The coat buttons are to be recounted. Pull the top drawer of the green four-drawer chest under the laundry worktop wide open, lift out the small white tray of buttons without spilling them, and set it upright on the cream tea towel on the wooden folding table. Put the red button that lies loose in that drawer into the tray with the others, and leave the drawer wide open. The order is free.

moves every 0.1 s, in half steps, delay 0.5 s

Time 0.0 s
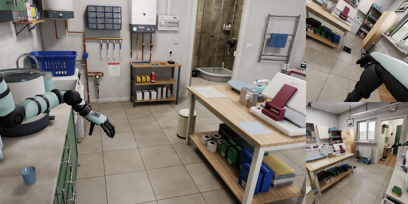C522 R440645504506600506600495499096t515488623i526605624m505606625r484606622l460602603e369595441

hold
R497496507499494498500t500503501i500497501m500496500r500496500l501497501
R491490516499486496500t500507501i499493501m500493500r501493500l501495503
R485484524500476493500t500510501i499490501m500490500r501490500l502493503
R481482532499468491500t500511500i499490500m500489500r501490500l501494503
R479480536500466490500t500511500i499490500m500489500r501489500l501495502
R480478538502466492500t500511500i499490500m500489500r501489500l501495502
R480478535502466492500t500511500i499489500m500489500r501489500l502493502
R480476538503464491500t500511500i499490500m500489500r501489500l502491502
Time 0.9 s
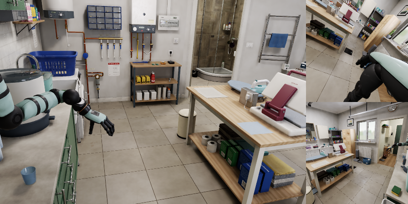C522 R439644506507600506600492506093t515493624i525600626m505601625r484601622l461598605e369595440

R479478536503464491500t500511500i499490500m500489500r501489500l502490501
R480478535503466491500t500510500i499490500m500489500r501490500l502489500
R480478535506466491500t500502500i500498500m500499500r500495500l502490500
R480478535506464491500t501513498i499492499m500496499r500496500l502492500
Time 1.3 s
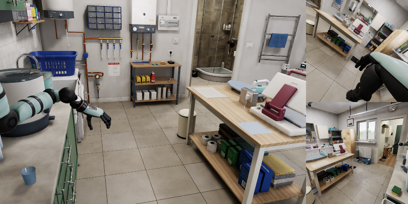C522 R435639514512599508594486531066t515506624i524587626m505587625r486587622l463591608e366596435

R480478535506464491500t500499500i500497500m500498500l500501500
R481478537507466493500t500502500l500499500
R480478535507466493500t500506499i500495499m500497500l500499500
R482480534507466493500t501519496i499490498m500495499
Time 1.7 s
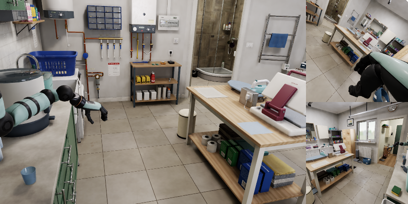C522 R431634523517598514581478555040t515519624i523574626m505574625r487574622l465578609e365597430

R485484527507472496500t500499500i500501500m500499500
R489488519506480498500m500501501
R493492512504488499500
hold
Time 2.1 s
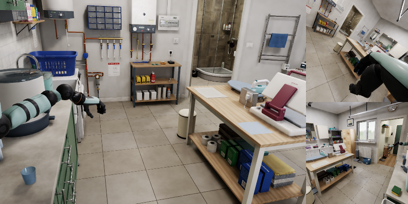C522 R426629531519596522562471573035t515522624i523571626m505572625r487572622l466575609e364598426

Rm500501500
hold
hold
B499499501
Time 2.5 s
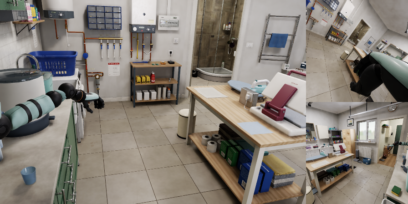C522 R423626537517594530546466582030t516525624i523570625m505570625r487571622l467573610e365598425

B498497504
B496494507
B493492511
B490489514
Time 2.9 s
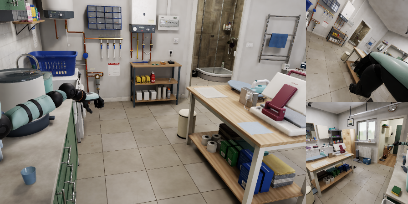C522 R423626537517594530546465582034t515522624i523571625m505571626r487571622l467573610e365598425

B488485518
B486482522
B484480525
B482477528
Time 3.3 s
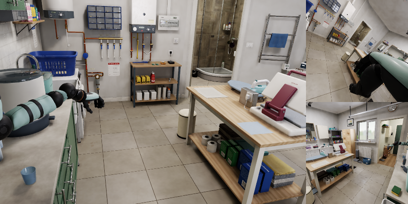C522 R423626537516594531544465583034t515522624i523571625m505572626r487571622l467573610e367598425

B480474531
B478472535
B476470538
B475467541
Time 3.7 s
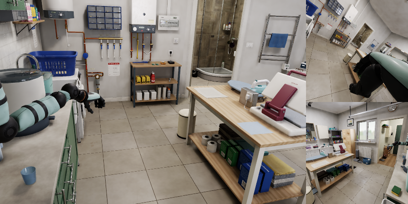C522 R424626537514594531539465585034t515522624i523571625m505572626r487571622l467573610e374598422

B473464544
B471461547
B469459550
B468457552
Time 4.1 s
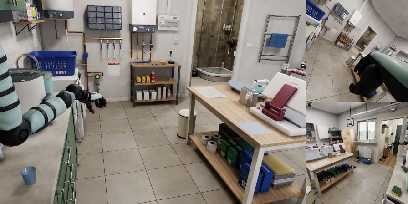C522 R425626537511594533531465589034t515522624i523571625m505572626r487571622l467573610e386598418

B466455555
B465453557
B464452559
B463450561
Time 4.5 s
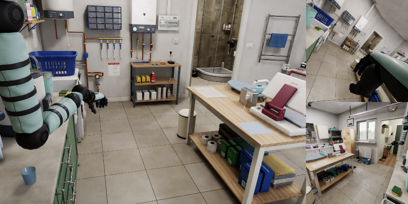C522 R427626537507594534518465592034t515522624i523571625m505572626r487571622l467573610e404598414

B461448564
B460446565
B460444567
B459443568
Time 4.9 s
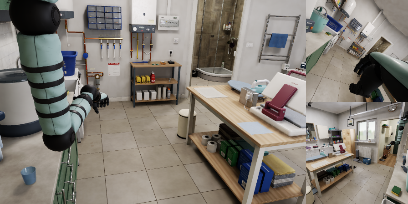C522 R429626538501594534502465594034t515522624i523571625m505572626r487571622l467573610e427598413

B458442569
B457442571
B457441572
B457440572
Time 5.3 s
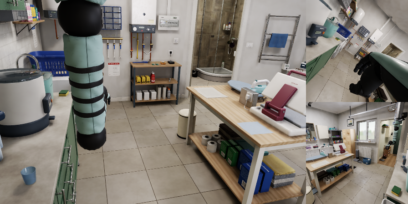C522 R432626539494594534484466592034t515522624i523571625m505572626r487571622l467573610e453598416

B457439573
B456439574
B455439574
B456439573
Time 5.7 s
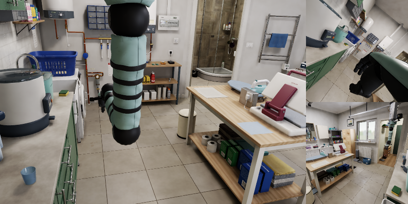C522 R434626542487594532465465587034t515522624i523571625m505572626r487571622l467573610e481598425

B456439573
B456439574
B456439573
B457439572
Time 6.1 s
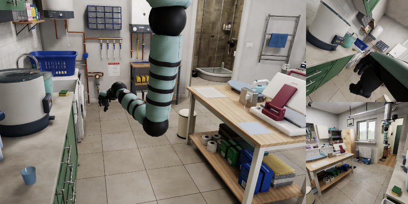C522 R435626544480594528446465577034t515522624i523571625m505572626r487571622l467573610e507598442

B457441571
B458442571
B458443569
B459444568
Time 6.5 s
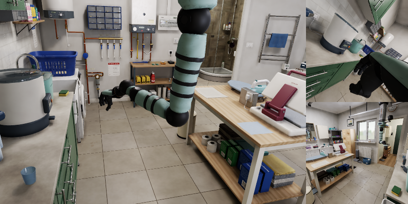C522 R436626547474594523430466563034t515522624i523571625m505572626r487571622l467573610e530598463

B460445566
B461446565
B461448563
B462450561
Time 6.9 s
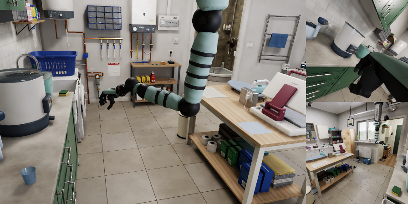C522 R437626550470594517418466546034t515522624i523571625m505572626r487571622l467573610e546598489

B464451559
B466453557
B467455554
B468458552
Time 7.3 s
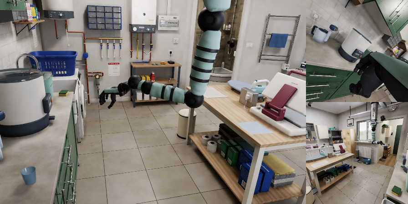C522 R436626553467594511411465529034t515522624i523571625m505572626r487571622l467573610e556598515

B469460549
B471462547
B473464544
B475467541
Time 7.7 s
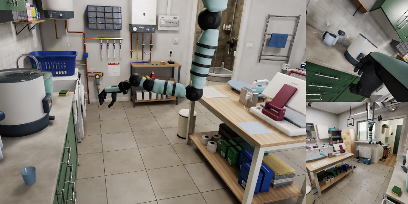C522 R436626555466594504407465512034t515522624i523571625m505572626r487571622l467573610e560598540

B476470537
B478473534
B481475531
B483477528
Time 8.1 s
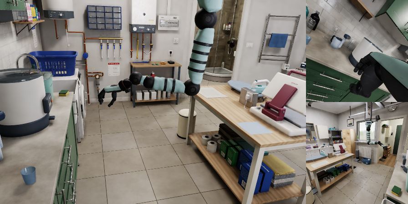C522 R435626557465594499406465498034t515522624i523571625m505572626r487571622l467573610e560598561

B484480525
B486483521
B489486517
B491489514
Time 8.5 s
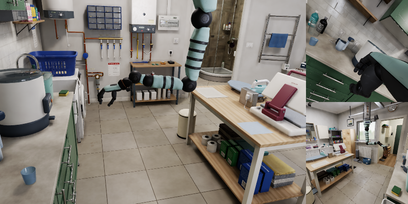C522 R434626558466594495407465488034t515522624i523571625m505572626r487571622l467573610e558598577

B493492511
B495495507
hold
hold
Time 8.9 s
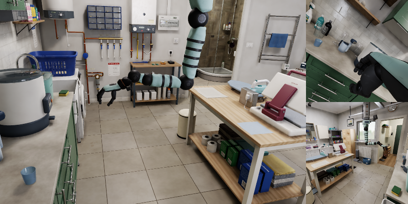C522 R433626559466594493408465481034t515522624i523571625m505572626r487571622l467573610e556598588

hold
hold
hold
R500504500
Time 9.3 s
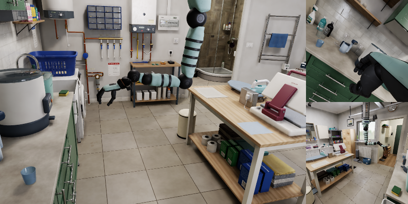C522 R433626560466594492409465478034t515522624i523571625m505572626r487571622l467573610e554598592

R500512500e500512500
R500522500e500524500
R500528500e500532500
R500532500e500536500
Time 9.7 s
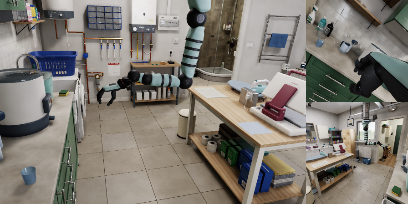C522 R433626559466594492409465479034t515522624i523571625m505572626r487571622l467573610e554598592

R500540500e500540500
R500548500e500542500
R500552500e503542501
R500550500e503542501
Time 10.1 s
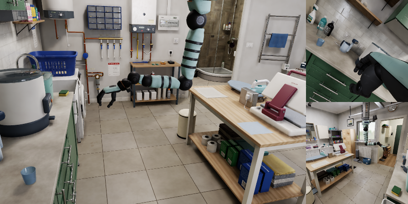C522 R433629559466594492409465478034t515522624i523571625m505572626r487571622l467573610e554600592

R500542500e500542500
R500542500e500542500
R500542500e500542500
R500542500e500542500
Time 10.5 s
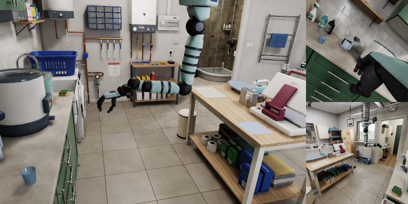C522 R433639559466594492409465478034t515522624i523571625m505572626r487571622l467573610e554609592

R500538500e500542500
R500540500e500542500
R500544500e500542500
R500542500e500542500
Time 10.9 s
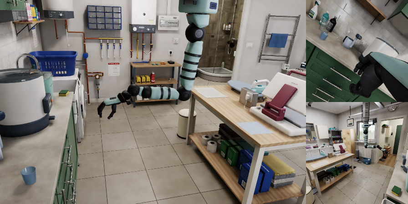C522 R433649559466594492409466478034t515522624i523571625m505572626r487571622l467573610e555618592

R500538500e500542500
R500540500e500542500
R500542500e500542500
R500544500e500542500
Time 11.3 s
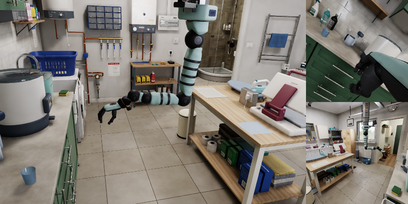C522 R433658559466594492409465478034t515522624i523571625m505572626r487571622l467573610e555627592

R500540500e500542500
R500542500e500542500
R500540500e500542500
R500542500e500542500
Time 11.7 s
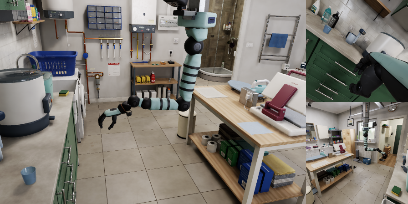C522 R433667559466594492409465478034t515522624i523571625m505572626r487571622l467573610e555636592

R500542500e500542500
R500542500e500542500
R500542500e500542500
R500540500e500542500
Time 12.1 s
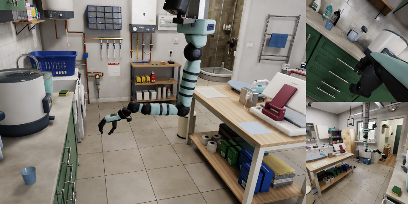C522 R433676559466594492409465478034t515522624i523571625m505572626r487571622l467573610e555646592

R500542500e500542500
R500542500e500542500
R500544500e500542500
R500542500e500542500
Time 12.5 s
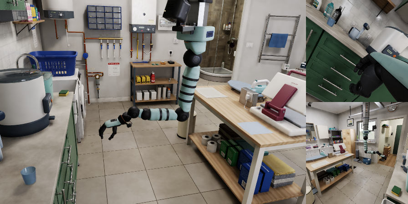C522 R433686559466594492409465478034t515522624i523571625m505572626r487571622l467573610e555655592

R500542500e500542500
R500540500e500542500
R500536500e500542500
R500530500e500542500
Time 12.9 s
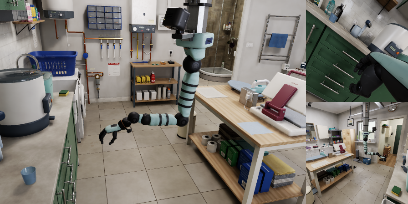C522 R433695559466594492409465478034t515522624i523571625m505572626r487571622l467573610e555664592

R500524500e500532500
R500516500e500518500
Re500506500
hold
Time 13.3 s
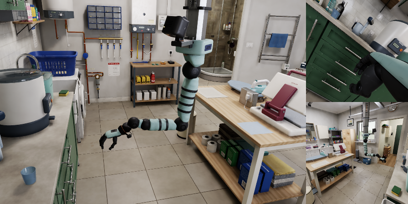C522 R433704559466594492409465478034t515522624i523571625m505572626r487571622l467573610e555673592

R500502500
hold
hold
R476498492498500508500
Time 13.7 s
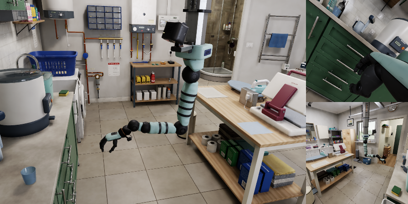C522 R433708559466594492409465478034t515522624i523571625m505572626r487571622l467573610e554680592

R449494481495500518500
R423488472493498526500
R411486468493498529500
R406486467492498532500
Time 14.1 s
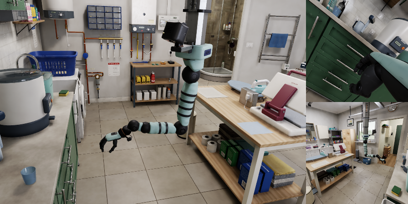C522 R433708559466594492409465478034t515522624i523571625m505572626r487571622l467573610e554680592

R406488467491498533500
R408490468492498532500
R409492469493500529500
R419502473494500523500
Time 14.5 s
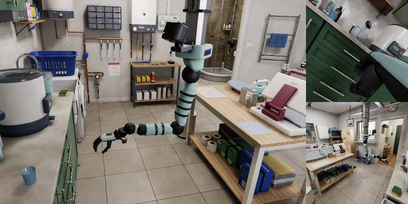C522 R420706555453588488415452479034t515522624i523571625m505572626r487571622l467573610e548680591

R429512478496500515500
R446520484
R455520487499500503500
R464522490
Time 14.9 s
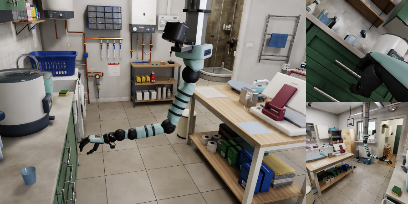C522 R399703548435574483429432481034t515522624i523571625m505572626r487571622l467573610e533675586

R471518493
R483510497
hold
hold
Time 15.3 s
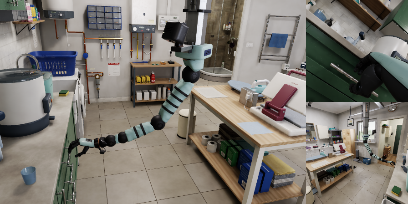C522 R384706543428567481435425483034t515522624i523571625m505572626r487571622l467573610e515667581

R500502500
hold
hold
Rt500501501i500498500m500497500r500498500l500499500
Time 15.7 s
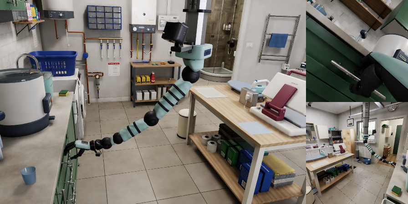C522 R379708542428566481436425483034t515522624i523571625m505572626r487571622l467573610e504658578

Rt500504501i500495500m500494500r500495500l501495500
Rt500504500r500495500
Rt500506500i499495500m500494500r500495500l501495500
Rt500506500i499495500m500494500r500495500l501495500
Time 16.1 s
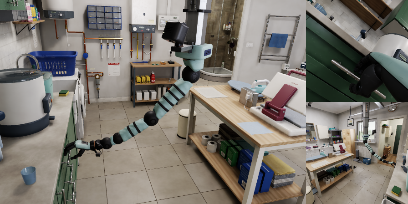C522 R379709542428566481436425483034t515522624i523571625m505572626r487571622l467573610e504658578

Ri499495500m500494500r500495500l501494500
Rt500505500i499494500m500494500r500495500l501494500
Rt500505500i499494500m500494500r500494500l501494500
Rt500505500i499494500m500494500r500495500l501494500
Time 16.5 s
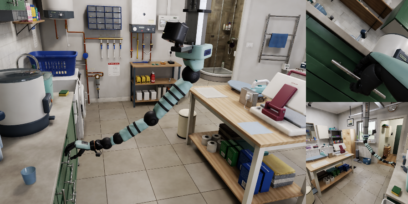C522 R379709542428566481436425483026t515526625i522566625m505566626r487567622l467568610e504658578

Rt500505500i499494500m500499499r501494500l501494500
Rt500506500i499493500r500500499l501494500
Rt501512496i499493497m500495497r500497499l501494500
Rt502523490i499488494m500490496r500495498
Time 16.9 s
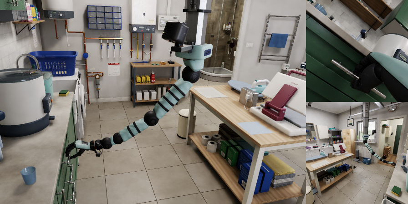C522 R379709542428566481436425483013t515532625i522560626m505559626r488561622l469562610e504658578

Rt504531484i499482490m500488495
R506500501i499483492r500494498l500497499
R518500505t504530485l500496499
R533500509m500489496l500496499
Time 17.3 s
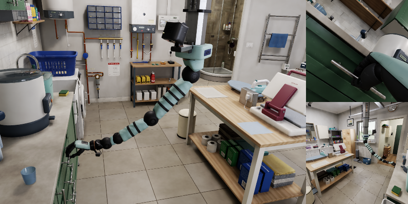C522 R379709542428566481436425483007t515536625i521556627m505558626r488558622l470554610e504658578

R552500516499500498500i499483492l500496499
R568500519
R581500523499500496500
R586500524498500494500
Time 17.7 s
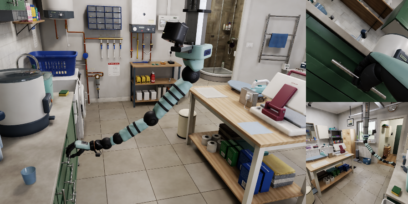C522 R379709542428567482436425483002t515538624i521555625m505555625r488557622l471552610e504658578

R594500526499500491500
R601500528499500491500
R604500529499500488500
R601500528500500486500
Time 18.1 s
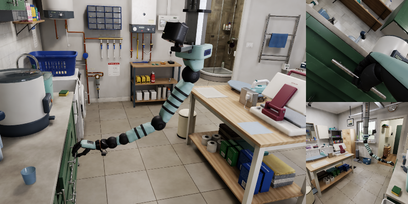C522 R390709544428567482435426482002t515538624i521555625m505555626r488557622l471552610e516667582

R600500527502500484500
R600500527502500484500
R601500528499500484500i499484493m500491495r500494498l499496499
R601500528499500484500l499496499
